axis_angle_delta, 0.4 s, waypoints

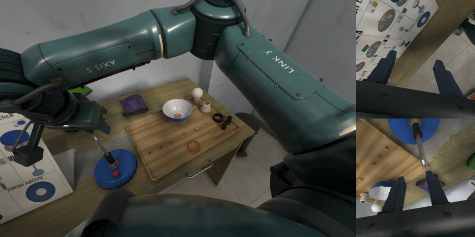R 405 80 225, 38 -15 -91, 38 93 1, 35. L 381 361 300, 1 0 -100, -86 -52 -1, 64. Base. Head -22 45. Camera 105 -30 502, 66 -26 -71, -37 -93 0

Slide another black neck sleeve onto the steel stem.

right position: 0.7 -15.8 -3.1; rotation: 0.37 0.93 0.02 8.1
left position: 0.0 0.0 0.0
